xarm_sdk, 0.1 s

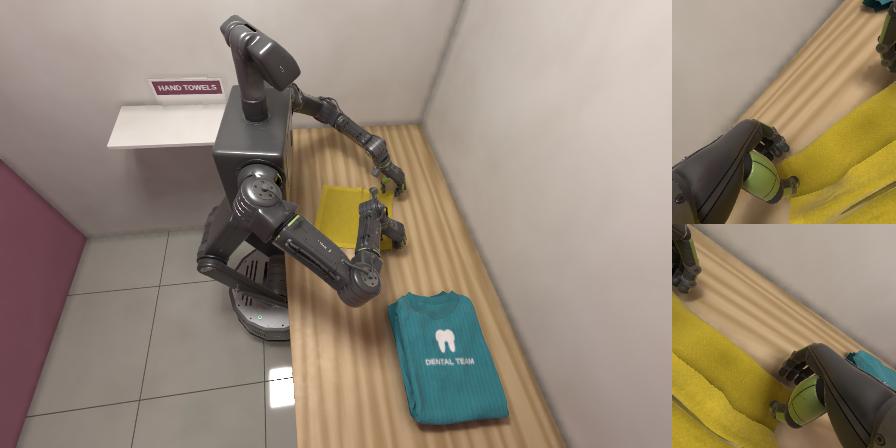R 455 -76 41, -3 4 -100, 100 -2 -3, 38, tips 15 20 124, 21 73 125, 4 74 125, -13 73 121, -27 75 109. L 488 151 41, -2 -3 -100, -98 20 2, 38, tips 15 -21 124, 21 -73 125, 4 -73 125, -13 -74 122, -28 -76 110. Base. Camera 182 -688 1020, 7 56 -82, 100 -1 7
right.set_servo_cartesian([455.4, -75.9, 41.3, -178.3, -2.0, 88.8])
right.set_gripper_position(335)
right.move_thumb(15.0, 20.3, 124.2)
right.move_index(20.8, 72.8, 125.0)
right.move_middle(3.8, 73.6, 124.9)
right.move_ring(-12.9, 73.4, 121.3)
right.move_little(-27.4, 75.5, 109.3)
left.set_servo_cartesian([488.0, 151.3, 41.5, 179.0, -2.0, -101.5])
left.set_gripper_position(333)
left.move_thumb(15.3, -20.8, 124.4)
left.move_index(21.1, -73.4, 125.0)
left.move_middle(3.9, -73.3, 124.9)
left.move_ring(-12.8, -74.2, 121.7)
left.move_little(-27.7, -75.8, 109.5)
base.move(0.0, 0.0, 0.0)

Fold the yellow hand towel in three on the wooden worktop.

right.set_servo_cartesian([456.0, -76.4, 32.3, -179.4, -1.9, 88.8])
right.set_gripper_position(338)
right.move_thumb(14.7, 20.0, 124.0)
right.move_index(20.8, 73.4, 125.1)
right.move_middle(3.8, 73.8, 125.0)
right.move_ring(-12.9, 72.7, 121.3)
left.set_servo_cartesian([488.5, 150.9, 32.3, 179.6, -1.6, -101.5])
left.set_gripper_position(336)
left.move_thumb(15.4, -20.5, 124.4)
left.move_index(21.0, -73.4, 124.9)
left.move_middle(4.0, -73.8, 125.0)
left.move_ring(-12.8, -74.3, 121.7)
left.move_little(-27.6, -76.2, 109.5)
base.move(0.2, 0.0, 0.0)
